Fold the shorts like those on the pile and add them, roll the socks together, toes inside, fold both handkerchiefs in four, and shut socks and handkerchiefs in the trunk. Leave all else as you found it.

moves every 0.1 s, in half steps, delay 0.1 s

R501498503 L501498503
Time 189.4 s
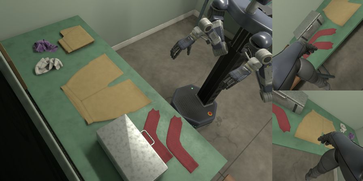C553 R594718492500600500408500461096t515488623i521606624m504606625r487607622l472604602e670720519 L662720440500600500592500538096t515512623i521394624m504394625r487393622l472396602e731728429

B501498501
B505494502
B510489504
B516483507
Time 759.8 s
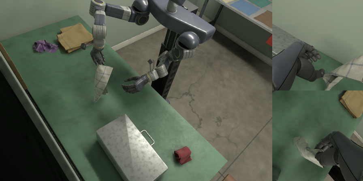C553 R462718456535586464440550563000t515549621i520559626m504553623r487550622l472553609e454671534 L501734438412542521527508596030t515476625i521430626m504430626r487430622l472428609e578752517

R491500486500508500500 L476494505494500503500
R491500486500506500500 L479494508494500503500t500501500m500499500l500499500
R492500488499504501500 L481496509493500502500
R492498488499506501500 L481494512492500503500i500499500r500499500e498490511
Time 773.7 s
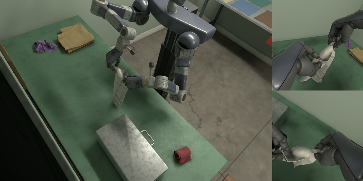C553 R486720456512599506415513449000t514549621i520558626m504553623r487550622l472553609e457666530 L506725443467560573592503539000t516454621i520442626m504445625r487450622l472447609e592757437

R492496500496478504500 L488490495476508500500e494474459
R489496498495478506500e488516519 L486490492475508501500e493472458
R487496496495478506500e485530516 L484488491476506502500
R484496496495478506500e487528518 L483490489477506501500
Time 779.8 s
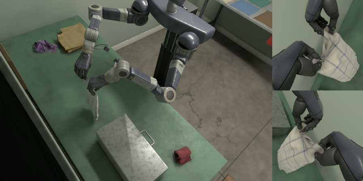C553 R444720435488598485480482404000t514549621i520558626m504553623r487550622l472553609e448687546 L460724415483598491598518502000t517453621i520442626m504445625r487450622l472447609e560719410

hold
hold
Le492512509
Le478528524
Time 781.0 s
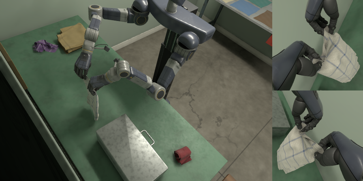C553 R444720436488598485480482404000t514549621i520558626m504553623r487550622l472553609e448689546 L460723415482598491598518502000t517453621i520442626m504445625r487450622l472447609e549732425

Re509574476
Re514574470
Re518568468
Re523564466
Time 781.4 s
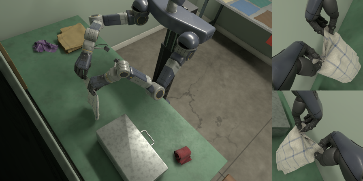C553 R444720436488598485480482404000t514549621i520558626m504553623r487550622l472553609e450704541 L460724415482598491598518502000t517453621i520442626m504445625r487450622l472447609e549732426

Re527560462
Re530556462
Re534550460
Re535546459
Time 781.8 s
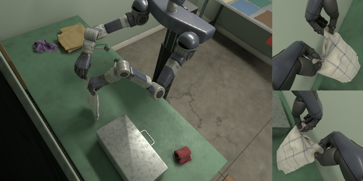C553 R444720436488598485480482404000t514549621i520558626m504553623r487550622l472553609e455717534 L460723415482598491598518502000t517453621i520442626m504445625r487450622l472447609e549732426

Re538540459
Re539536457
Re542530457
R503500503e542528460 L504502501
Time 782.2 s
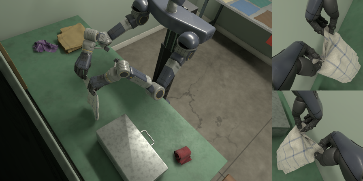C553 R444720435488598484480482404000t514549621i520558626m504553623r487550622l472553609e464726525 L460723415482598491598518502000t517453621i520442626m504445625r487450622l472447609e549732426

R509510508499502501500e539530476 L512510508499500501500e502518513
R516520515e527534497 L519520512e509530519
R521522519497500503500 L521526516499500501500
R521522519 L522526517497500503500
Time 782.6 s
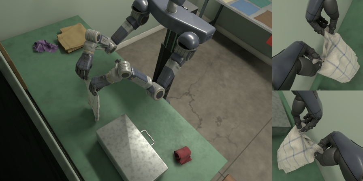C553 R445723437487598484479482404000t514549621i520558626m504553623r487550622l472553609e472734520 L462726416482598491598519502000t517453621i520442626m504445625r487450622l472447609e550736428

R521524519497500503500 L522526517
R522524517 L522524517496500502500
R523524519497500503500 L521524516496500502500
R522522520497500503500 L521524516497500503500
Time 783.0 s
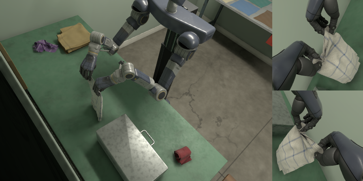C553 R450728440485597482480480404000t514549621i520558626m504553623r487550622l472553609e475741524 L467731419480597489598521501000t517453621i520442626m504445625r487450622l472447609e555743431

R522522520497500503500 L522524517497500503500
R522522517497500503500 L523524516497500503500
R522522517497500503500 L522524517497500503500
R522522520 L522524517497500503500
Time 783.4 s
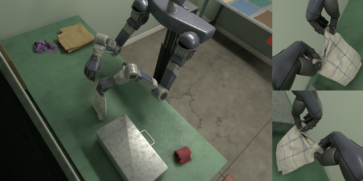C553 R454734444483597480480477405000t514549621i520558626m504553623r487550622l472553609e480747529 L471737423477596487597523501000t517453621i520442626m504445625r487450622l472447609e560749435

R522524520497500503500 L522522517497500503500
R522522520497500503500 L522522517497500503500
R523522519497500503500 L522524517496500502500
R523522519499500504500 L522524517496500502500
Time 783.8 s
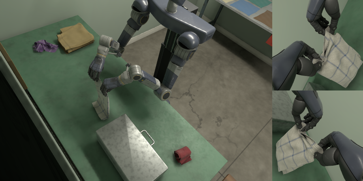C553 R459739448481596478480475405000t514549621i520558626m504553623r487550622l472553609e486753534 L475742426475596485597526500000t517453621i520442626m504445625r487450622l472447609e566755441

R522522520499500504500 L522524517497500503500
R522522520497500503500 L522524517497500503500
R522524520497500503500 L522522517497500503500
R522522520496500504500 L522522517497500503500
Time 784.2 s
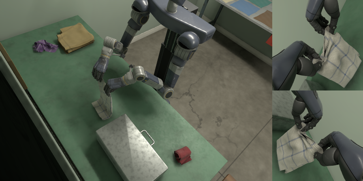C553 R463744452478595477481473406000t514549621i520558626m504553623r487550622l472553609e493758539 L480747430473595483596528500000t517453621i520442626m504445625r487450622l472447609e573760447

R523522519 L522524517497500503500
R523522519497498503500 L522524517496500504500
R521524519496498504500 L521522516496500504500
R522524520496500504500 L522524517496500502500
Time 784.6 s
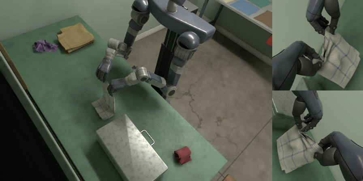C553 R468749455476594474482470406000t514549621i520558626m504553623r487550622l472553609e501763545 L484752434470593481595531499000t517453621i520442626m504445625r487450622l472447609e580764456

R523522519 L522524517496500502500
R523522519497500503500 L522524517496500504500
R522524520496500504500 L522524517496500504500
R522524520496500504500 L522522517497500503500
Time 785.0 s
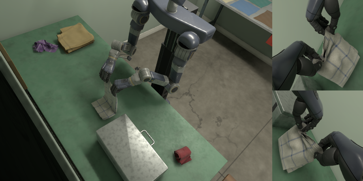C553 R473755459473592472483467407000t514549621i520558626m504553623r487550622l472553609e512766552 L488758437467592479594533498000t517453621i520442626m504445625r487450622l472447609e587766466

R522522520499500504500 L522522517497500503500
R523522519499500504500 L523524516497500503500
R522522517496500504500 L523524516496500504500
R523522519496500504500 L522524517496500504500
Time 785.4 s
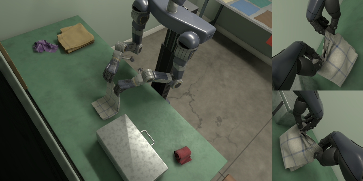C553 R477760463470591470484465408000t514549621i520558626m504553623r487550622l472553609e523766559 L493763441465591477593536497000t517453621i520442626m504445625r487450622l472447609e594766477

R522522520497500503500 L522522517497500503500
R522524520497500503500 L522522517497500503500
R522524520497500503500 L522522517496500502500
R522522520497500503500 L522522517496500502500
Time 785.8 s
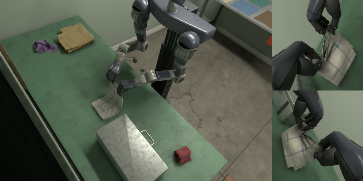C553 R482765467468589468485462409000t514549621i520558626m504553623r487550622l472553609e536765566 L497768444462589475592538497000t517453621i520442626m504445625r487450622l472447609e601764489

R523522519497500503500 L523522519497500503500
R523522519497500503500 L523524519496500504500
R523522519497500503500 L522522517
R522522520496500504500 L522522517497500503500
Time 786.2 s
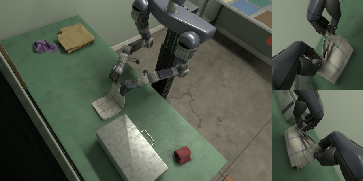C553 R487770470466588466486460410000t514549621i520558626m504553623r487550622l472553609e546761572 L502773448460587473591540495000t517453621i520442626m504445625r487450622l472447609e608760499

R524522522 L523522519497500503500
R525522520499500504500 L523522519497500503500e530474533
R523520519499500504500 L522520517497500503500
R522520520497500503500 L522520517497500503500
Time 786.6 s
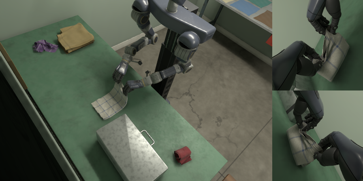C553 R492775474463586465487457410000t514549621i520558626m504553623r487550622l472553609e554755579 L507777452458586471590542495000t517453621i520442626m504445625r487450622l472447609e615755506

R522520520e522474529 L523520519497500503500
R525520520499498501500e521474527 L523518519
R525520520497498503500e517476529 L523518519499500501500
R525520520e511476532 L522518517497500503500
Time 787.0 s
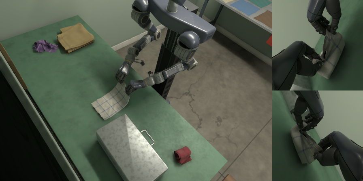C553 R497780479462585463488456411000t514549621i520558626m504553623r487550622l472553609e559749586 L512782456456585470590544494000t517453621i520442626m504445625r487450622l472447609e622749508

R525518520499500501500e508476529 L523518519
R523516519499500501500e507476528 L522516517499500501500
R515510514e504486517 L515510511
Re500496506
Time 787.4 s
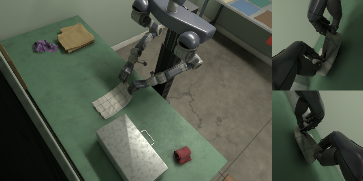C553 R502784483461584462489454412000t514549621i520558626m504553623r487550622l472553609e561744592 L516785460455584469589546493000t517453621i520442626m504445625r487450622l472447609e631745507

hold
hold
hold
R491492492503500497500 L491492492501500496500
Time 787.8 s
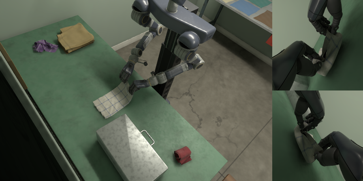C553 R502784483461584462489454412000t514549621i520558626m504553623r487550622l472553609e562744593 L517786461455583469589546493000t517453621i520442626m504445625r487450622l472447609e632745506

R479486484507500493500 L481486485505498491500
R477484481508500491500 L477484481508498491500
R477484481508500491500 L477486481508500491500
R477486481508500491500 L478486480507500490500
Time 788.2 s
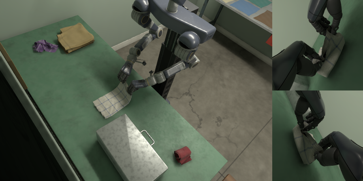C553 R499782481464587465487458410000t514549621i520558626m504553623r487550622l472553609e562748586 L514784458459586472591542495000t517453621i520442626m504445625r487450622l472447609e623748511

R477488481508500491500 L479488481508500488500
R477488481508500491500 L479490481509500490500
R475490480507500490500 L478490480508500491500
R475492480508500488500 L478492480507500490500
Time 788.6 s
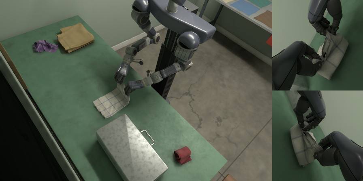C553 R494780477470591471484465408000t514549621i520558626m504553623r487550622l472553609e557755577 L509781454466591477594535498000t517453621i520442626m504445625r487450622l472447609e612755508

R475492480509500490500 L478494480508500488500
R475492480509500490500 L478494480509498490500
R477494481508500488500 L478492480509498490500
R477494481508500488500 L478494483509500490500
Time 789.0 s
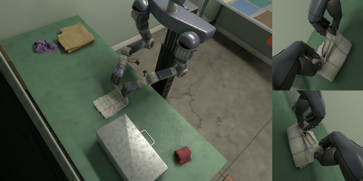C553 R489778472478595477481473406000t514549621i520558626m504553623r487550622l472553609e544762568 L504780450473595483596527500000t517453621i520442626m504445625r487450622l472447609e604762497

R475494480509500490500 L478496483509500490500
R474494481509500490500 L478496483509500490500
R475496483509500490500 L478496483508500488500
R477500481508500488500 L479498481508500488500
